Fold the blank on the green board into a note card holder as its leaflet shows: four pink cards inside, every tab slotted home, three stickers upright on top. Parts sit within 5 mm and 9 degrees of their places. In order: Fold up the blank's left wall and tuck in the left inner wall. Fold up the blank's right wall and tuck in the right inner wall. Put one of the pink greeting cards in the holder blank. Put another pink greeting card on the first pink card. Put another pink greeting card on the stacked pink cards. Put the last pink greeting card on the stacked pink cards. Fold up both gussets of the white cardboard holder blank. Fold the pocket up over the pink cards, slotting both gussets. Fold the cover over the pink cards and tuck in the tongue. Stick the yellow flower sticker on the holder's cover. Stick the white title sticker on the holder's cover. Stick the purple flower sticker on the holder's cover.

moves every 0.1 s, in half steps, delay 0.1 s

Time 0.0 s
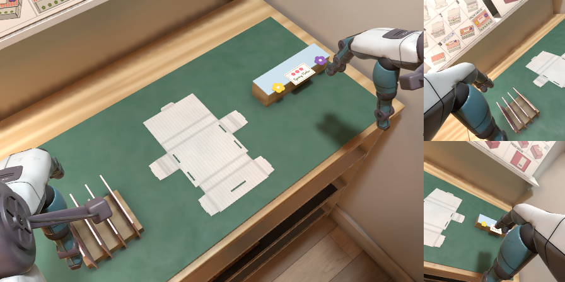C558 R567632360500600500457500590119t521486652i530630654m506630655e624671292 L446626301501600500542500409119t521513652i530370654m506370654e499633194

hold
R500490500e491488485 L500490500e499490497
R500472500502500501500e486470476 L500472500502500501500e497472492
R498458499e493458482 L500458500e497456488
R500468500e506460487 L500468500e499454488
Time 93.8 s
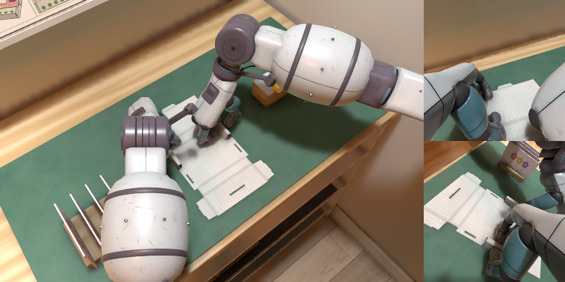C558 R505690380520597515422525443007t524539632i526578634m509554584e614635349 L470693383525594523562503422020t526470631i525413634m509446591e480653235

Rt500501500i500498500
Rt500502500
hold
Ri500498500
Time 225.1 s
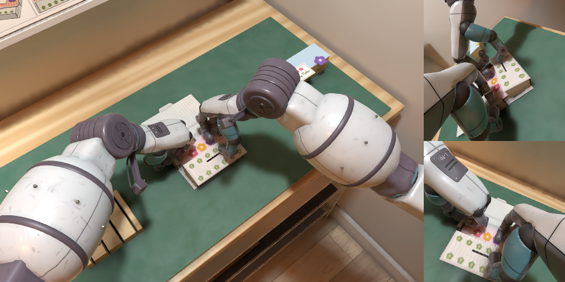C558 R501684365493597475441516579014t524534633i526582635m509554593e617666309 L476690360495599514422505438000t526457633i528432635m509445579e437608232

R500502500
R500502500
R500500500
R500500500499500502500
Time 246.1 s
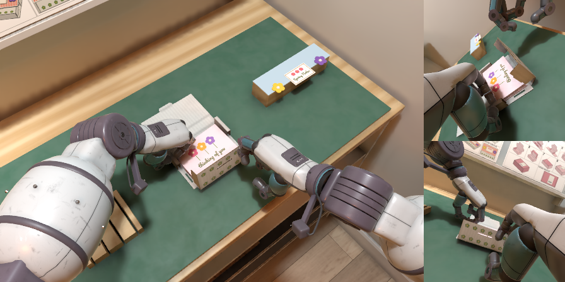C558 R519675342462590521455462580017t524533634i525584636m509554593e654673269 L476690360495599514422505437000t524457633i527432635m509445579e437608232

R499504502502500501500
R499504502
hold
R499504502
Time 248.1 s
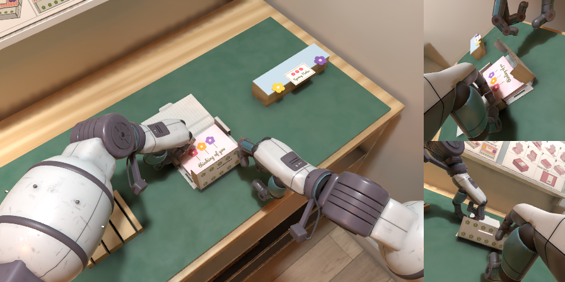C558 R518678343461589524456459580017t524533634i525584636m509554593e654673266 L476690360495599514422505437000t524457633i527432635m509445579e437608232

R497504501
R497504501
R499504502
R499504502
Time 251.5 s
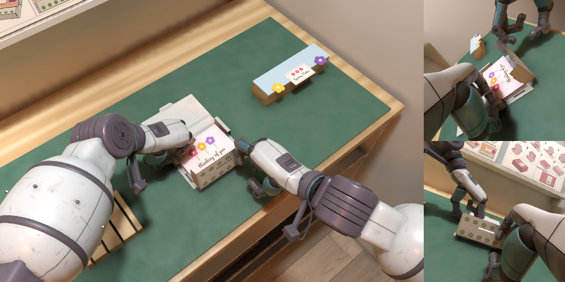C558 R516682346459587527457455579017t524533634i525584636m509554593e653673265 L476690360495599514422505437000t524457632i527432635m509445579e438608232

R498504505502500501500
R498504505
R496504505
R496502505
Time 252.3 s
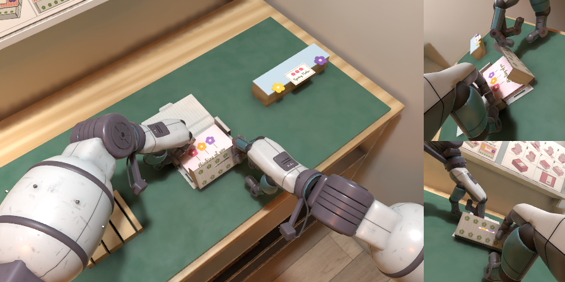C558 R515683348459587528458454578017t524533634i525584636m509554593e652674265 L476690360495599514422505437000t524457632i527432635m509445579e437608232

R496504505i500500499
R496504505499500502500
R496502505501500503500
R498502505
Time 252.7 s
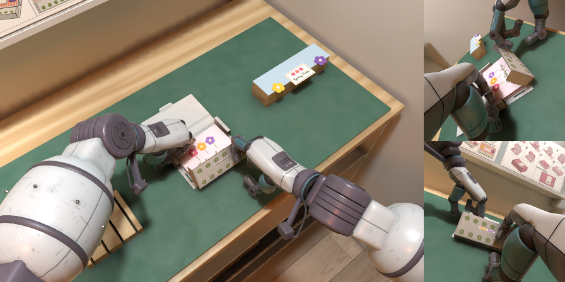C558 R514683349458586529459453578017t524532634i525584635m509554593e651674265 L476690360495599514422505437000t524457632i527432635m509445579e438608232

R498504505
R497504507
R495504507502500501500
R496504505i500500501
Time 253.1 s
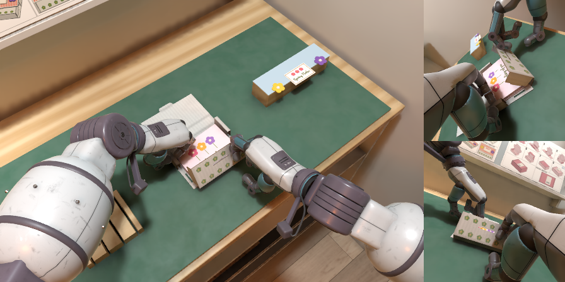C558 R514684350458585530459452578017t524532634i526584635m509554593e650674265 L476690360495599514422505437000t524457632i527432635m509445579e438608232

R496504505
R497502507
R497502507502500501500
R496504505e499500502
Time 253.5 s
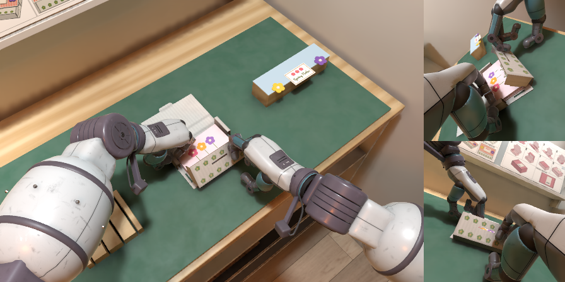C558 R513684351457585531459452577017t524532634i526584635m509554593e650674265 L476690360495599514422505437000t524457632i527432635m509445579e438608232

R496504505e498502504
R498504505e497502503
R498504505502502501500e496502500
R495502507e496500498
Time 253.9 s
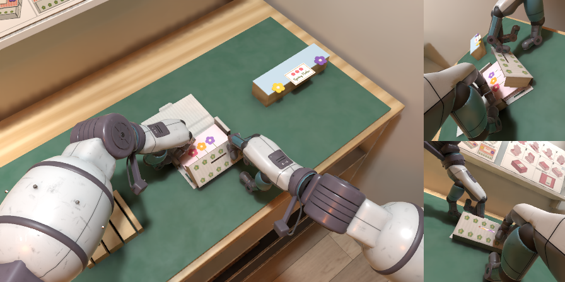C558 R513685352457585531460451577017t524532634i526584635m509554593e649674265 L476690360495599514422505437000t524457632i527432635m509445579e437608232

R496504505e496500500
R496504505e497500501
R498504505e499500502
R498502505
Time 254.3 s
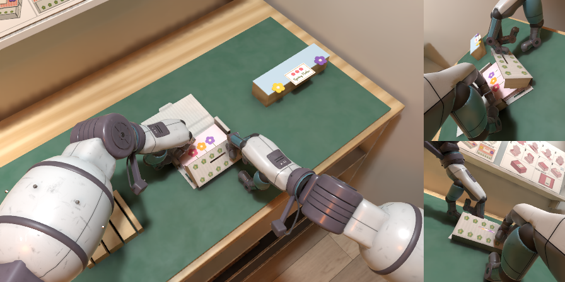C558 R512685353457584532460450577017t524532634i526584635m509554593e649674265 L476690360495599514422505437000t524457632i527432635m509445579e437608232

R498502505
R497504503
R496502505i500501500
R496502505498500499500
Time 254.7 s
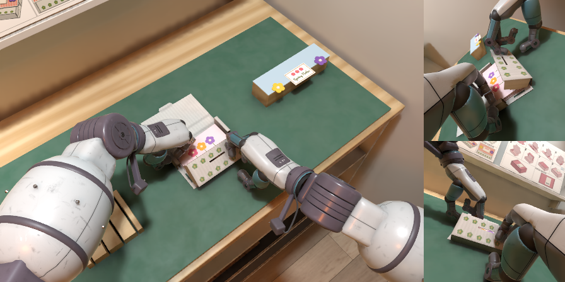C558 R512685354457584533460450577017t524532634i526584635m509554593e648674266 L476690360495599514422505437000t524457632i527432635m509445579e438608232

hold
R498502504
R498504505
R498504505498498499500
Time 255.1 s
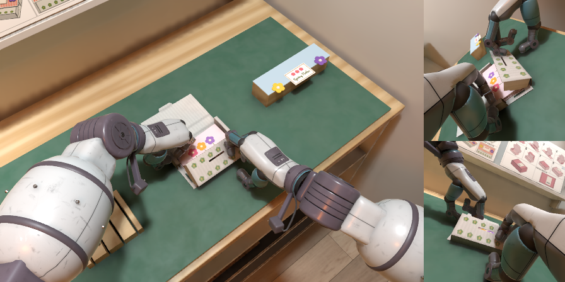C558 R511685354457584532460450577017t524532634i526584635m509554593e647674267 L476690360495599514422505437000t524457632i527432635m509445579e438608232

R496502505i499500500
R496502505498500499500
hold
R498504504
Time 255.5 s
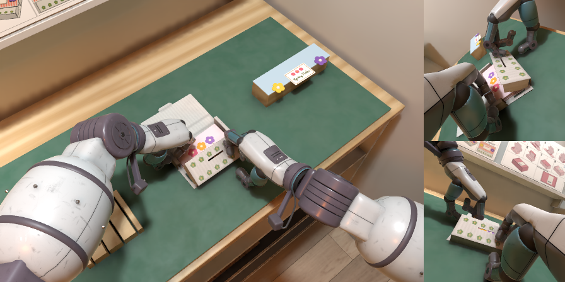C558 R511686355457585531460451577017t524532634i525584635m509554593e647674268 L476690360495599514422505437000t524457632i527432635m509445579e437608232

R498504505
R496502505498500499500
R496502505
R498502505i499501500
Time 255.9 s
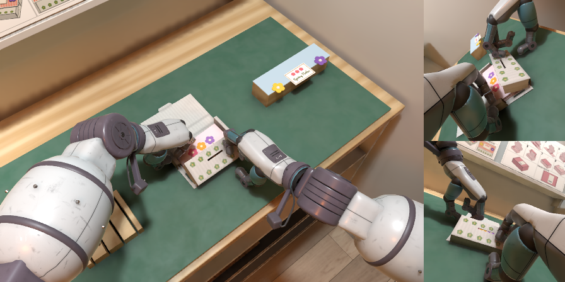C558 R510686355457585530460452578017t524532634i525584635m509554593e647674269 L476690360495599514422505437000t524457633i527432635m509445579e438608232

R498504505
hold
R497504503499500497500i499501501
hold
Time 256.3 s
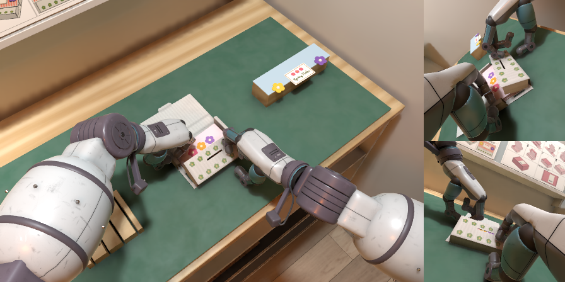C558 R510686356457585530459452578017t524532634i526584634m509554593e646674270 L476690360495599514422505437000t524457633i527432635m509445579e438608232

R499502502
hold
hold
hold
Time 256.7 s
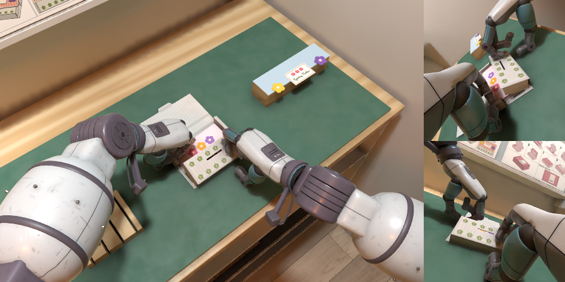C558 R510686356458586530459453578017t524532634i525584635m509554593e646674270 L476690360495599514422505437000t524457632i527432635m509445579e438608232

R497502503
hold
R497502503
R498502504
R498502505i499501501
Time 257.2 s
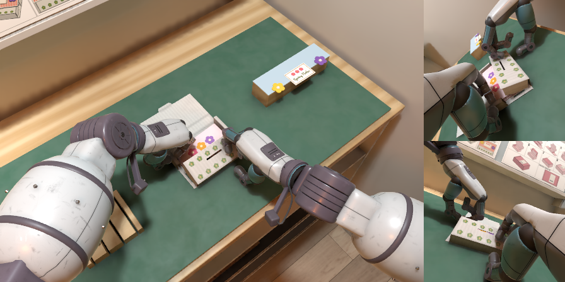C558 R510686356458586530459453578017t524532634i525584635m509554593e646674270 L476690360495599514422505437000t524457633i527432635m509445579e438608232

hold
R497504503498500499500
R497504503
hold
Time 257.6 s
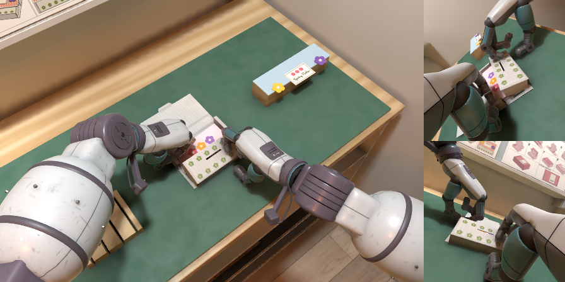C558 R509686357458586530459453578017t524532634i525584635m509554593e645674271 L476690360495599514422505437000t524457633i527432635m509445579e438608232

R498502504
R498502505
R496502505
R496502505498498499500
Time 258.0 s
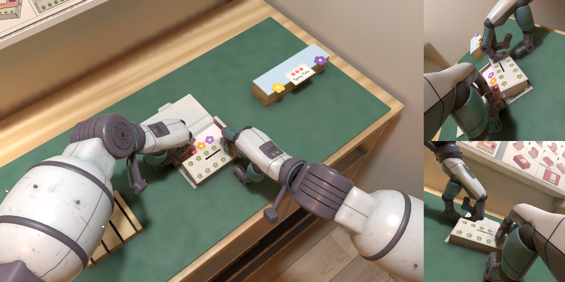C558 R509686357458586530459453578017t524532634i525584635m509554593e645674271 L476690360495599514422505437000t524457632i527432635m509445579e438608232

hold
R498502504
hold
R497502503
